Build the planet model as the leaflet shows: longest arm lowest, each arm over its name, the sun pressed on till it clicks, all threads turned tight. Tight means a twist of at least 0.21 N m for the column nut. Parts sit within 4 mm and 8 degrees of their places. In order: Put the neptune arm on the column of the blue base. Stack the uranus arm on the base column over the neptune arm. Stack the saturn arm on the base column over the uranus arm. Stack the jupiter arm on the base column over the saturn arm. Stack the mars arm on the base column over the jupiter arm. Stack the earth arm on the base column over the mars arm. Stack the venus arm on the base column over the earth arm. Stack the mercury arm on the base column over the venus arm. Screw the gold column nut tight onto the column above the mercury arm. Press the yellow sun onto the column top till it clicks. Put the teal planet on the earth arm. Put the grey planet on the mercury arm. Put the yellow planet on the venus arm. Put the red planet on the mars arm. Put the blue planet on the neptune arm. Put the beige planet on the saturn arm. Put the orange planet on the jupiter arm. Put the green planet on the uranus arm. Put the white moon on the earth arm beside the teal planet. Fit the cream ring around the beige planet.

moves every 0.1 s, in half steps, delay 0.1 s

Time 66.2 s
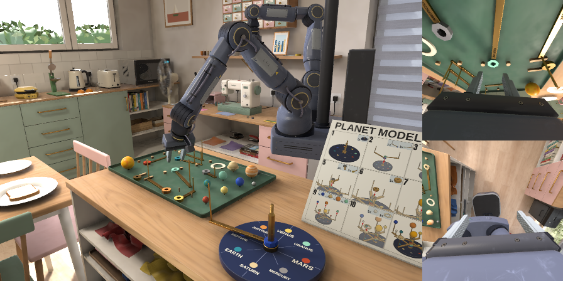C517 R551520659500600500546500589110e628467668 L462604534478585547409500458044e520492522

hold
hold
hold
L503522501
L502546499
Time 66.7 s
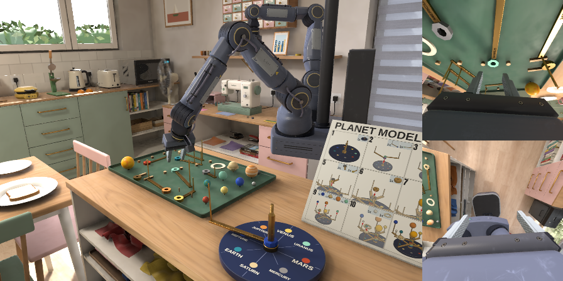C517 R551520659500600500546500589110e628467668 L462606534477585547410499457044e520493522

L502556499
L500548500
L502528499500500500500
L502510499
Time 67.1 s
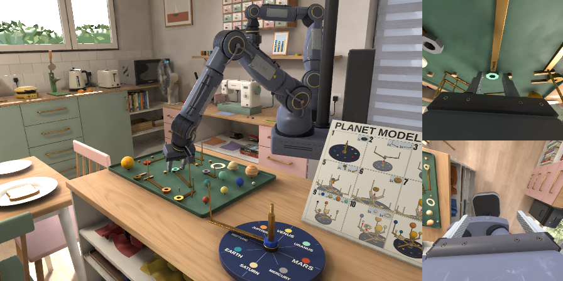C517 R550520659500600500546500589110e628467668 L462616533478585547409500458044e515500520

hold
L504498502500500500460
L503496501500500500460
L503496501500500500460
hold
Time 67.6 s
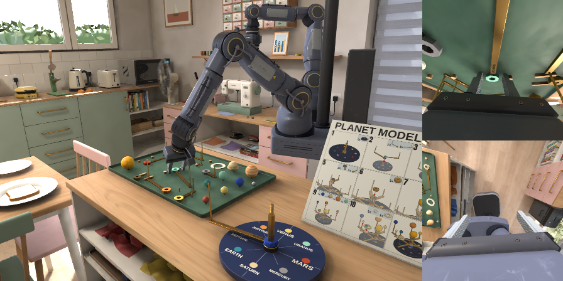C517 R551520659500600500546500589110e628467668 L462616533478585547409500458044e515500520

L501498502500500500460
hold
hold
hold
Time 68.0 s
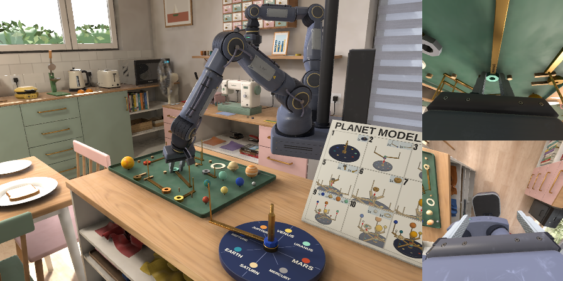C517 R551520659500600500546500589110e628467668 L462616533478585547409500458029e515500520

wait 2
L507472493
L512446482500496500500
L528438455500488500500
L543450428500478500500
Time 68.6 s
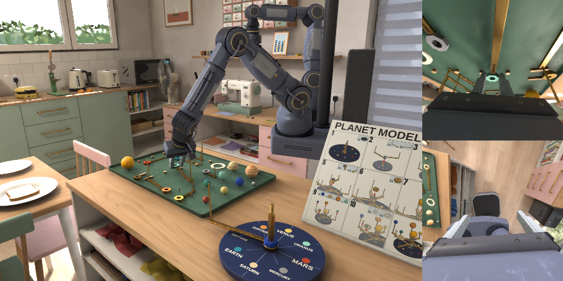C517 R551520659500600500546500589110e628467668 L464608529476585546411500454029e520494520

L557462402500472500500
L564468390500470500500
L566472383500468500500
L569470380500466500500
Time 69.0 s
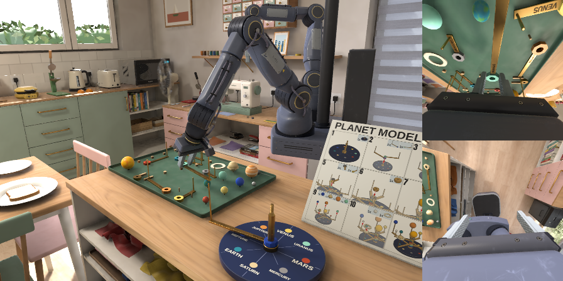C517 R551520659500600500546500589110e628467668 L476601508467585540423500437029e531487514

L568470382500466500500
L566470383500468500500
L566472383500468500500
L568472382500468500500
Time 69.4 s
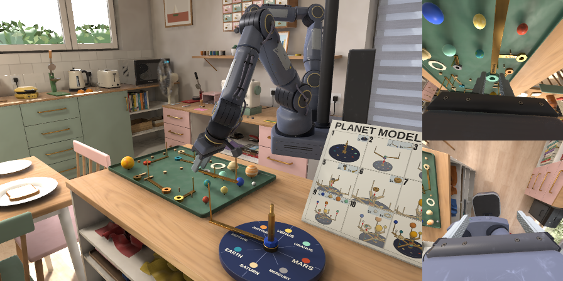C517 R551520659500600500546500589110e628467668 L490595483458585532440500420029e538485509

L568472382500468500500
L568472382500468500500
L568472382500466500500
L570470381498466501500
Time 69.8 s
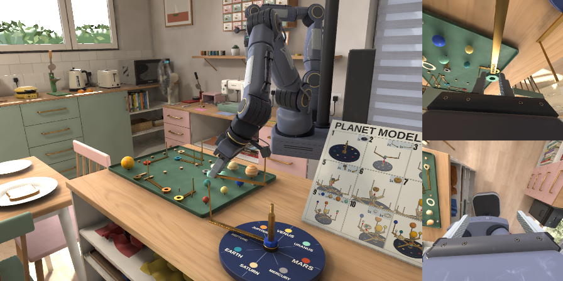C517 R551520659500600500546500589110e628467668 L504590459452585521460501408029e541487504

L570470381498466501500
L571470380499466498500
L570470378500466500500
L569472380498468501500
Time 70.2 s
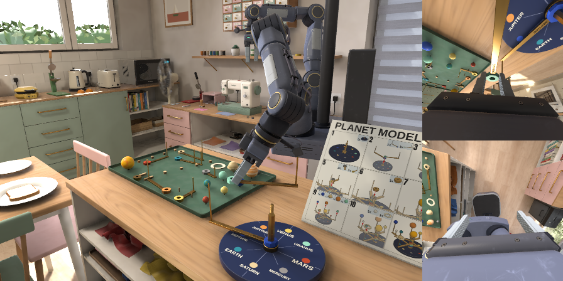C517 R551520659500600500546500589110e628467668 L518584434449585509483501401029e544493495

L568472382498468501500
L568472385500468500500
L559474405500472500500
L546482428498478501500
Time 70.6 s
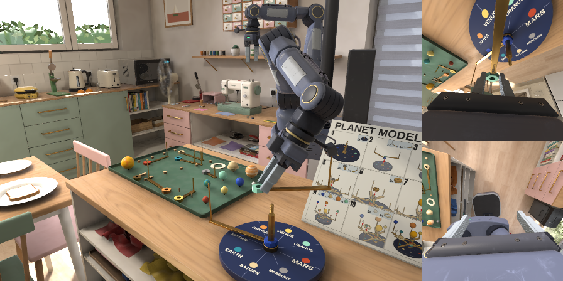C517 R551520659500600500546500589110e628467668 L531579411448585499504501400029e550502485

L524488460498488501500
hold
hold
hold
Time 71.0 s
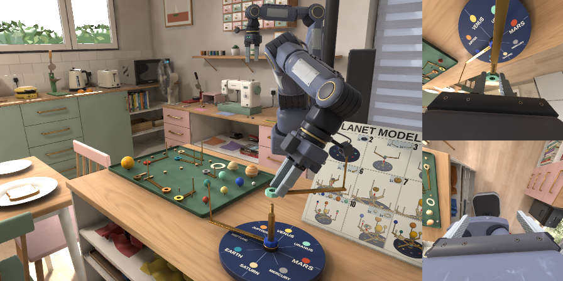C517 R551520659500600500546500589110e628467668 L534577406448585495510500400029e552505483

hold
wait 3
L502518503
L503538505
L503548505500498500500
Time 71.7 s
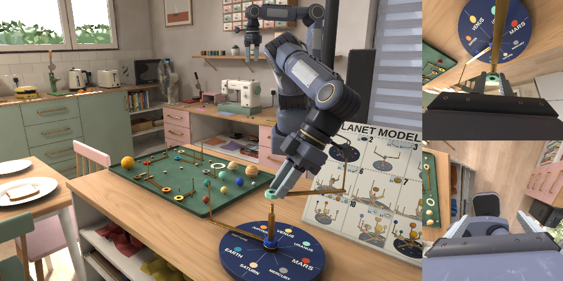C517 R551520659500600500546500589110e628467668 L534581406448585495509500400029e552506482

L502542503
L501540502
L501540502
L503546501
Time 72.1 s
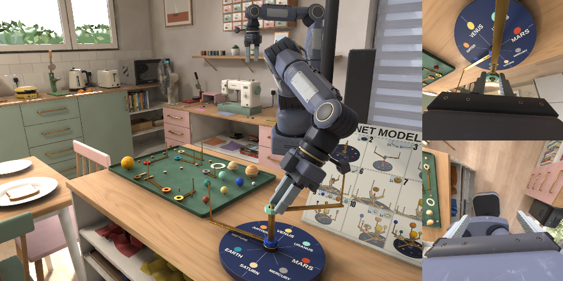C517 R551520659500600500546500589110e628467668 L534590406448585495510500401029e551510480

L503554501
L501564502
L501564502
L501552502
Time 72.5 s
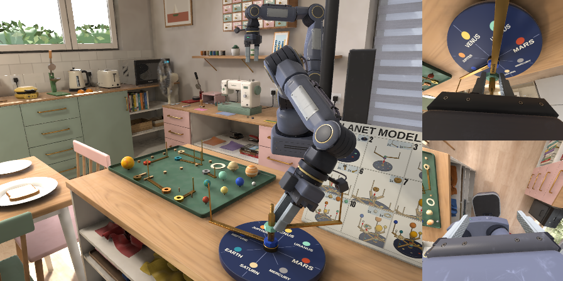C517 R551520659500600500546500589110e628467668 L534603406448585495510500401029e551516477

L501532502
L501516502
hold
L501502502499500498500
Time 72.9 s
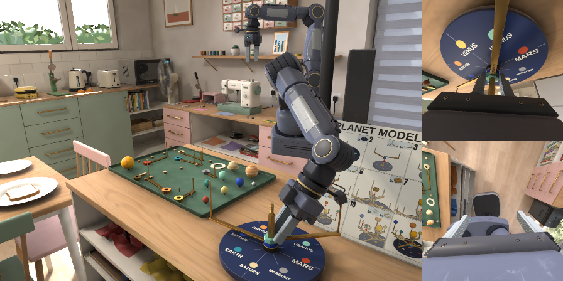C517 R551520659500600500546500589110e628467668 L534607406448585495510500401029e551519476

hold
hold
L501498502500500500500
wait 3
L501498502500500500510
hold
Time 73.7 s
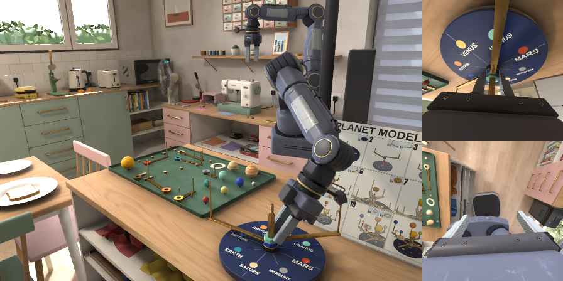C517 R551520659500600500546500589110e628467668 L534607406448585494510500401029e551518477

hold
hold
hold
hold
L501470502
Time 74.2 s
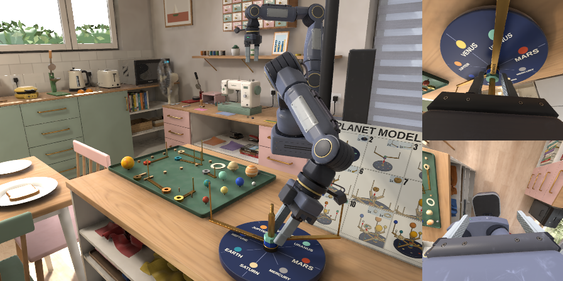C517 R551520659500600500546500589110e628467668 L534607406448585495510500401039e551518476

L501436502
L501400502
L502382503
L497382509499502498500
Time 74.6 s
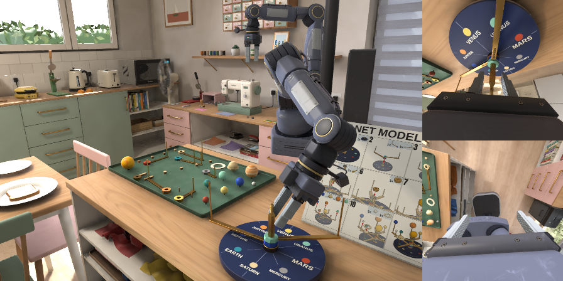C517 R551520659500600500546500589110e628467668 L534590407448585494510500401039e552509481

L490396521501504497500
L478424543501506494500
L466456564502510492500
L451486585501512490500
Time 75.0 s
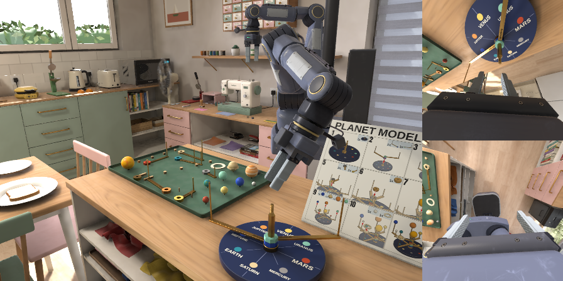C517 R551520659500600500546500589110e628467668 L530574414451587496506500400039e549497490

L442506604501516487505
L437518614501518487500
L439522613500518486500
L439522613500516486500
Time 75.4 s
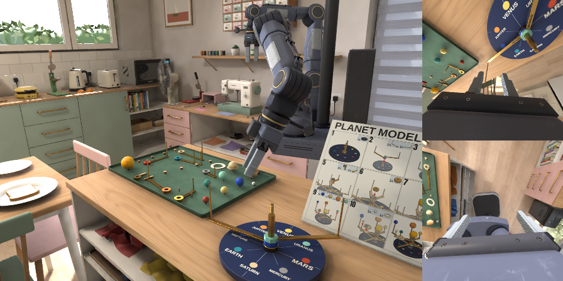C517 R551520659500600500546500589110e628467668 L517577436459591502495500400044e545485504

L440520612498516487500
L440520612498516487500
L443520613498516487500
L445520612498516487500
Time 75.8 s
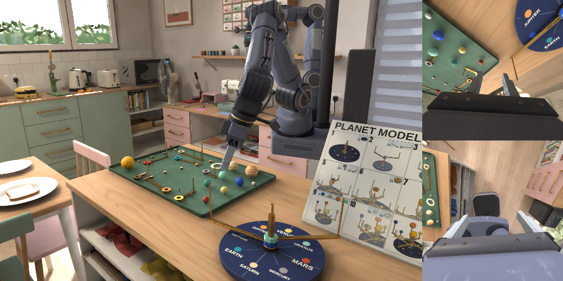C517 R551520659500600500546500589110e628467668 L504581459469595505484499401044e544478515

L447520612498516487500
L449522614498518487500
L450520615497518488500
L452520616497516488500
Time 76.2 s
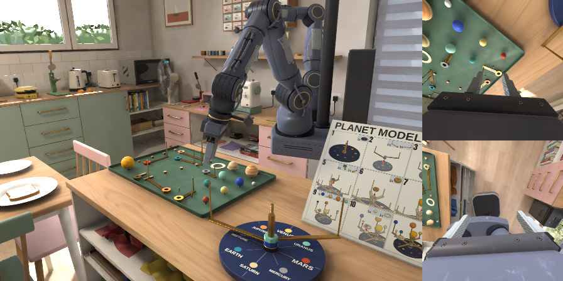C517 R551520659500600500546500589110e628467668 L493586482478597506472500404044e543475522

L455520619497516488500
L458522617496516486500
L459520619496516486500
L462520619495516489500
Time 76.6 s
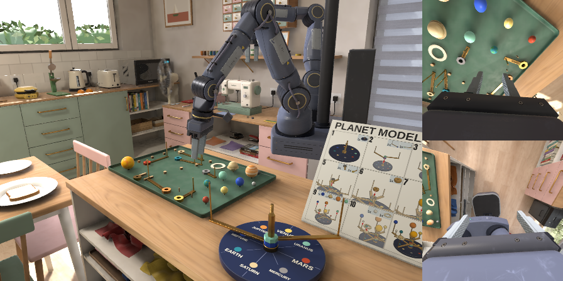C517 R550520659500600500546500589110e628467668 L484590506488599505461500408044e538476530

L464520623495516489500
L467520620495516489500
L469520622494516487500
L470520621494516487500
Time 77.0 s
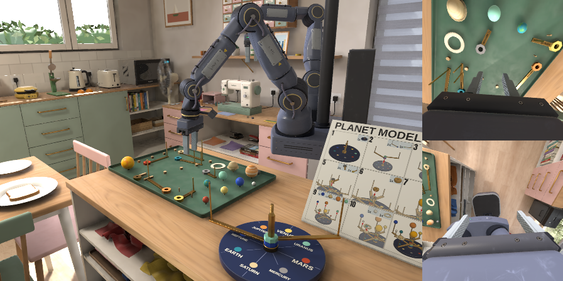C517 R551520659500600500546500589110e628467668 L476595531497600501450500413044e529478542

L472520620493516490500
L472520624493518490500
L475520620493518490500
L473520622492516488500
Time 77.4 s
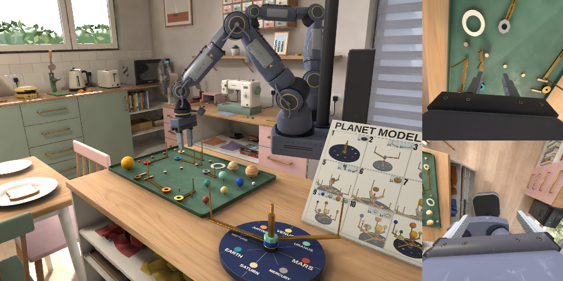C517 R551520659500600500546500589110e628467668 L470599556505600496440500420044e521484559

L475520620492516488500
L475520620492516491500
L475518618492516491500
L478514597493512493500
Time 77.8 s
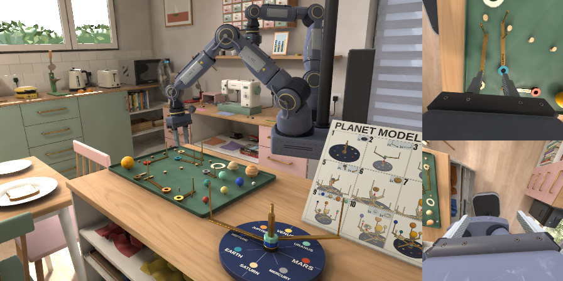C517 R551520659500600500546500589110e628467668 L464604580512599488432500427044e516495576

L484512573497510495500
L493506536499506498500
hold
L501498497
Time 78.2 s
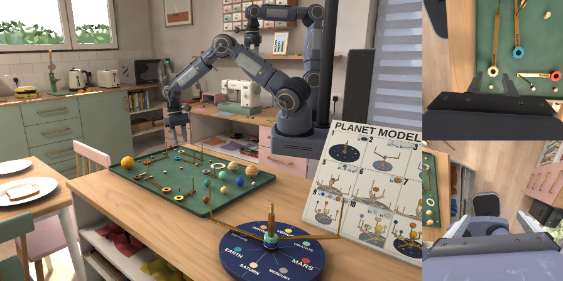C517 R551520659500600500546500589110e628467668 L462605590514598486428500430044e514500582

hold
hold
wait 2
L502498496
hold
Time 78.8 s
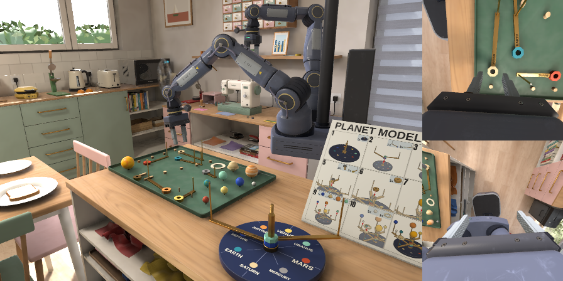C517 R551520659500600500546500589110e628467668 L461605590514598486428500430044e514500582

hold
hold
L502522499
L502546499
L501556497
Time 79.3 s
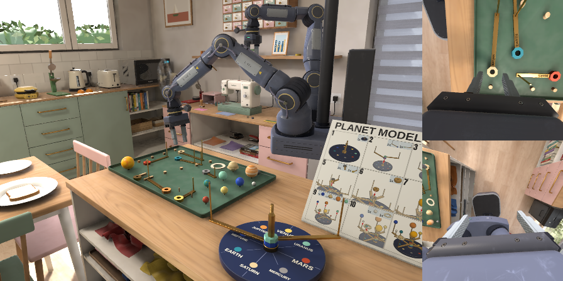C517 R551520659500600500546500589110e628467668 L462608590514598486428500430044e513503583

L500548500
L502530499500498500500
hold
hold
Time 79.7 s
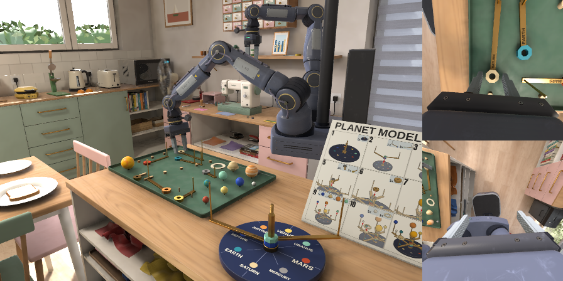C517 R551520659500600500546500589110e628467668 L461617589514598486429500430044e510507584

L501498502500500500460
L501498502500500500460
L502498499500500500460
hold
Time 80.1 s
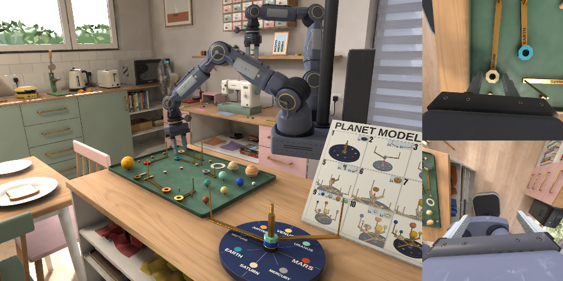C517 R551520659500600500546500589110e628467668 L461617590514598486429500430043e510507584

L502498499
L502498499501500502471
hold
hold
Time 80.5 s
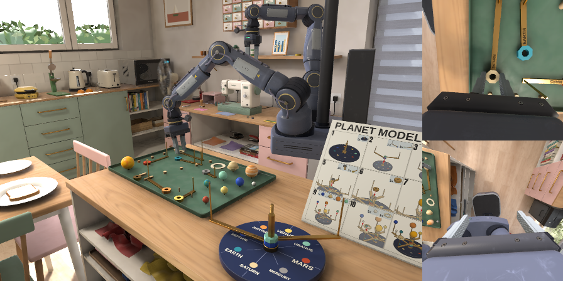C517 R551520659500600500546500589110e628467668 L461617589514598486429500430029e511507584

hold
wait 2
L500466500
L502432499500502500500
L508404490500504500500
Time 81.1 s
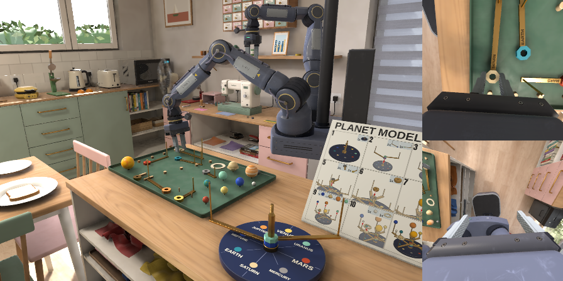C517 R551520659500600500546500589110e628467668 L461610590514598486429500430029e513503583

L517400474500506500500
L528414452501510502500e540428452
L542438429504516502500
L553464407505522504500
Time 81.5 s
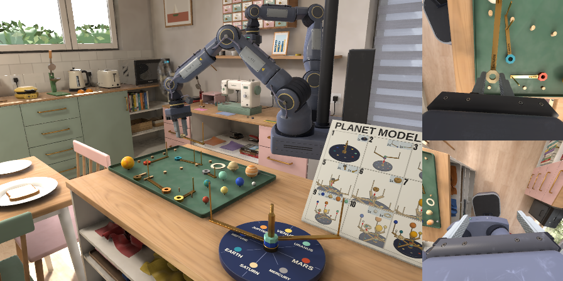C517 R551520659500600500546500589110e628467668 L466594581511598487424500435029e521488574

L559478391505526504500
L566488383505528504500
L569490380505530504500
L568488382507530503500
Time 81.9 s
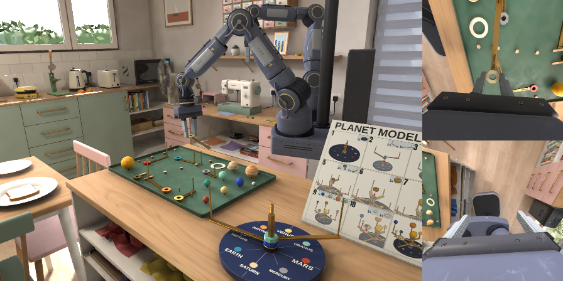C517 R551520659500600500546500589110e628467668 L479590558506599489413500451029e531477557

L568488382507528503500
L565488385506526501500
L563490386504528502500
L561490382504528502500
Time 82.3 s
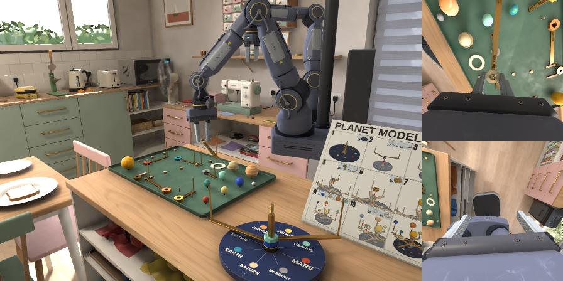C517 R551520659500600500546500589110e628467668 L492588535502600493405500470029e543471539

L560488378503528501500
L557488380502528499500
L555488377502530499500
L552488376500530500500
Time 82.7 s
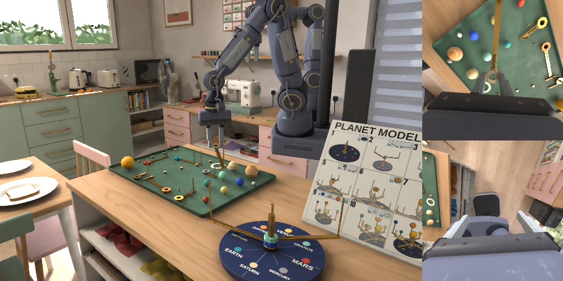C517 R551520659500600500546500589110e628467668 L504586510501600495401500489029e553469529

L549488376498530501500
L546490375497528499500
L544488372497528499500
L542488368496530501500
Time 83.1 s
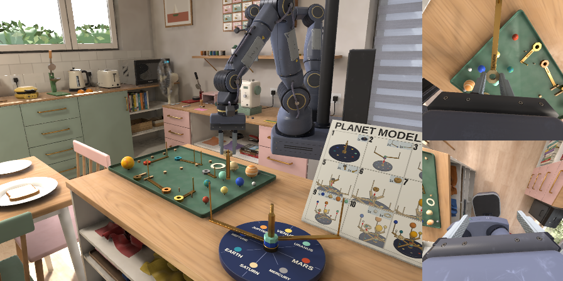C517 R551520659500600500546500589110e628467668 L514584484499600495400500509029e553470526

L539488371494530502500
L536490370493530500500
L534490367493530500500
L530490369492530503500
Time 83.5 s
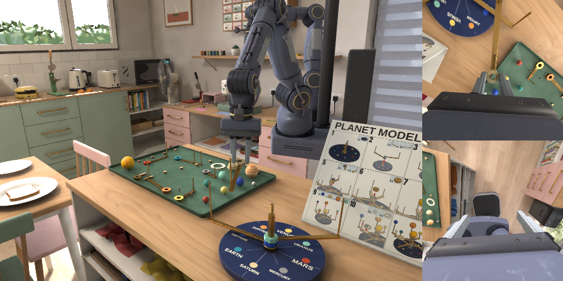C517 R551520659500600500546500589110e628467668 L521582457497600491404500530029e546476519

L530488369492530503500
L532486368491528504500
L531488366491528504500
L530488369492528506500
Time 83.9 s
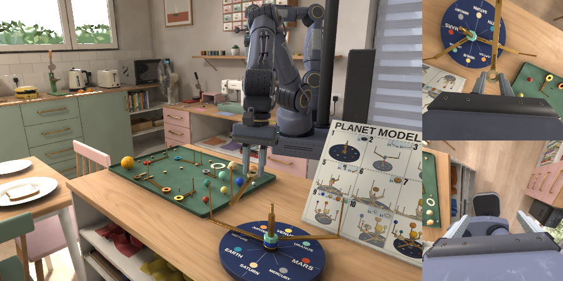C517 R551520659500600500546500589110e628467668 L527580430493599487412500548029e541486506

L528488373493528504500
L524490395493524504500
L517492421495518503500
L510492457497510502500
